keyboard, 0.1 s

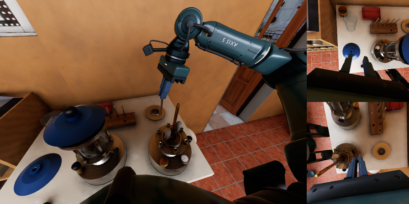R 34 219 305, -24 97 -8, -33 0 95, 7. L -436 200 110, 2 91 42, 100 -1 -3, 32. Base. Camera 488, 0 64 77, 100 0 0

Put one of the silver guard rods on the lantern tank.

R> d18 f1 s13 q1 x7
